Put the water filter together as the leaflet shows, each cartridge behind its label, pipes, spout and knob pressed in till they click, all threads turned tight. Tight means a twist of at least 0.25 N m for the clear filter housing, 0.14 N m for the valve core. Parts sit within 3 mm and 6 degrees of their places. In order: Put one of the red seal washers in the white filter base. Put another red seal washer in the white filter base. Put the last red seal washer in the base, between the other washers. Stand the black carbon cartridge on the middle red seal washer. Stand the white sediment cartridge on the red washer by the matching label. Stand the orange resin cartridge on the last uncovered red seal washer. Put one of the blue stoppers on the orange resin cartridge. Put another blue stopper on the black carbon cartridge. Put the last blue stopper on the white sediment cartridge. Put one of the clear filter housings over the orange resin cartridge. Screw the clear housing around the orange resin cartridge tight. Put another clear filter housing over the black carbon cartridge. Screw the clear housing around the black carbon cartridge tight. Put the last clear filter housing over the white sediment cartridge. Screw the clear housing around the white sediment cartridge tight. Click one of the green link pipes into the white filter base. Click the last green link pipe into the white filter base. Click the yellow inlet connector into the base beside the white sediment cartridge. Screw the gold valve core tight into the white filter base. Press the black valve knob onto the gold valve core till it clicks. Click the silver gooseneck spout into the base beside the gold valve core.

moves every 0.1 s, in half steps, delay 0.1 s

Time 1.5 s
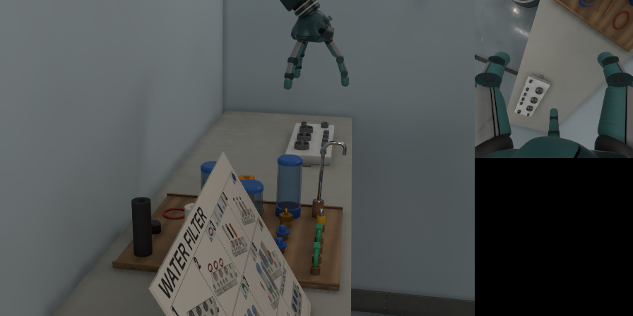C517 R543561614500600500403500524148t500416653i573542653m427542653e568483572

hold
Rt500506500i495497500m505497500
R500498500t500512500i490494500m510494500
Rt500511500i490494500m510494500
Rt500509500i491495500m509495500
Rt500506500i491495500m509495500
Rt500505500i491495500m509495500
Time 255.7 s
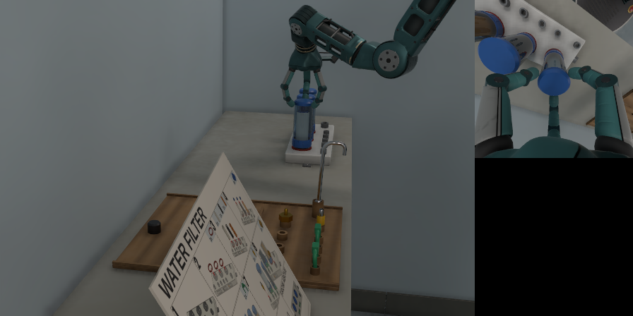C517 R548588675501600500485500401056t500464652i531518652m469518652e597549621

R502500501500410503500t500500501i499499501m502499501
R502502501500438503500i499499500m502499500
R502502501500474500500t500505499i493496498m508495498
R500502500500512500500t500510497i488493496m513493495
R500500500500542500500t500511497i487492496m514492495
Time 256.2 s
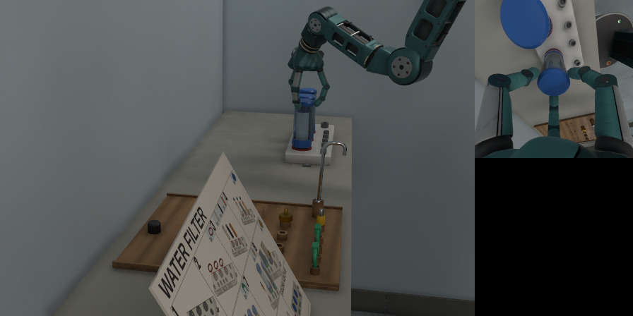C517 R548589675500600500547500412053t500465652i530517652m470517652e604553619

R500500500500570500500t500509497m514492495
R500500500500588500500
R500498500500594500500
R500498500501596498500
R500500500500596497500
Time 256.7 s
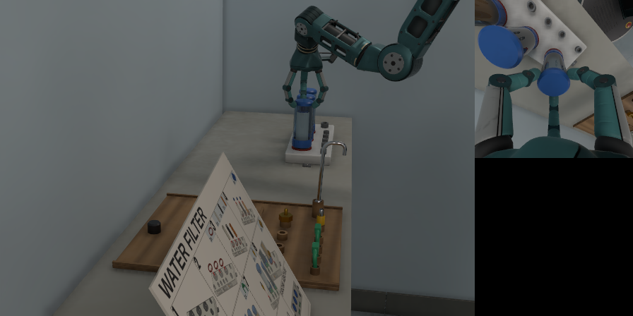C517 R548589675500600500486500401050t500467652i529516652m471517652e597550621

R500498500500588500500
R500498500500556500500
R500498500500522500500
hold
hold
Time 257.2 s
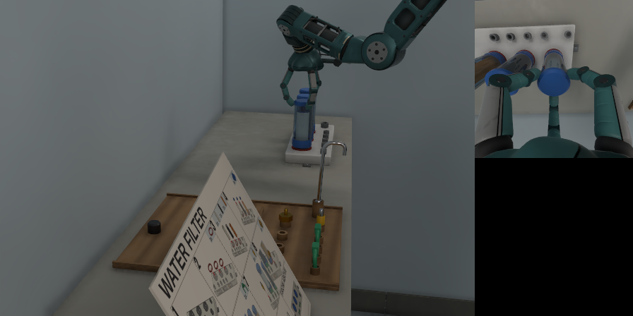C517 R548589675500600500431500427050t500467652i529517652m471517652e589545625

R500498500500504500500t500506498i490495497m510494497
R500498500500506500500t500502499i497498499m504498499
R500498500500486500500t500499500i501500500m499500500
R500498500500458500500t500499500i501501500m499501500
R500500500500430500500t500498500i501501500m498501500
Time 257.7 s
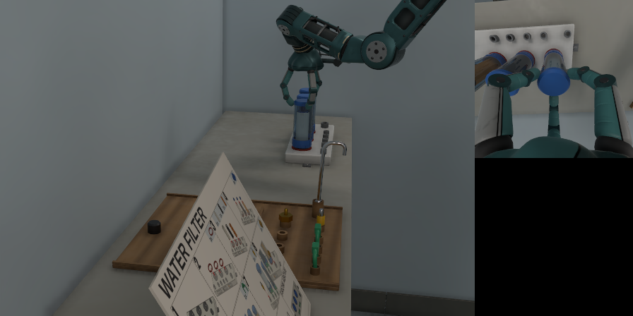C517 R548589675500600500433500426052t500465652i530517652m470517652e589545625

R501500498500412500500
R501500498500406500500
R502500501502406501500i501501500
R502500501502406501500
R502500501500410500500t500501501i498499501m502499501
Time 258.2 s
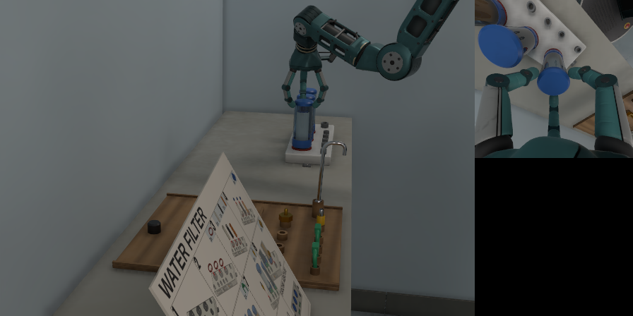C517 R548589675500600500503500400056t500463652i531518652m468518652e599551620

R502500501500438500500t500503501i497498501m503498501
R500502500500474500500t500504500i497498500m503498500
R500502500500512500500t500502499i496498498m504497498
R500502500500542500500t500506498i491495497m509495497
R501502498500568500500t500510497i486492495m514492495
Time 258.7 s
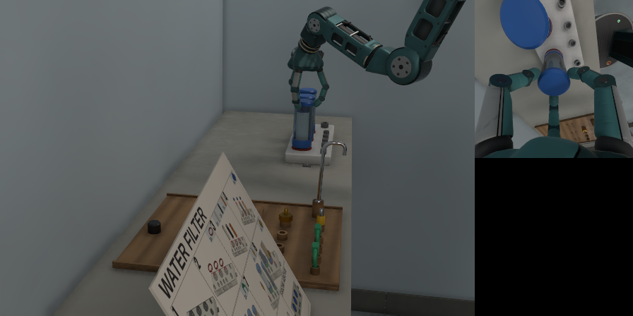C517 R548589675500600500542500409053t500466652i530517653m470518653e603552619

R500500500500586500500
R500500500500594500500
R500500500500596500500
R500500500500596500500
R500500500500590500500t500506498i491495497m510494497
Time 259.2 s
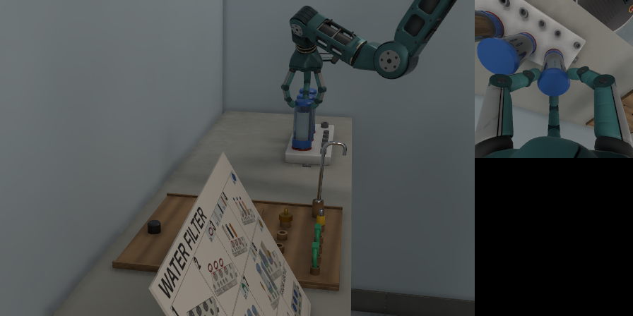C517 R548589675500600500468500405050t500467652i529517652m471517652e595549622

R500498500500562500500t500502499i497498499m503498499
R500498500500528500500t500499500i501500500m499500500
R500498500500488500500t500499500m499501500
R500500500498456499500t500498500i501501500m499501500
R500500500500430500500t500498500i502501500m498501500
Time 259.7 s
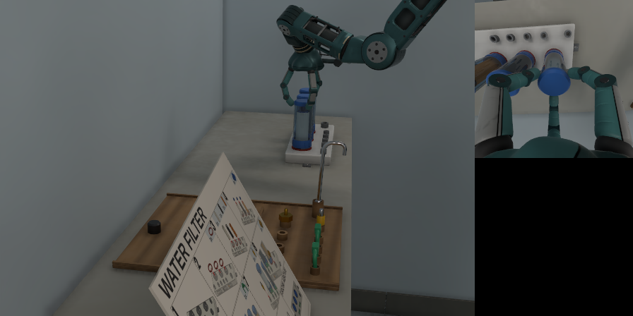C517 R548589675500600500433500426054t500465652i530518652m469518652e590545625

R500500500500414500500t500498500
R500500500500406500500
R500500500500404500500
R501500498502404501500t500499500
R503500500502410501500t500502500i498499500m502499500
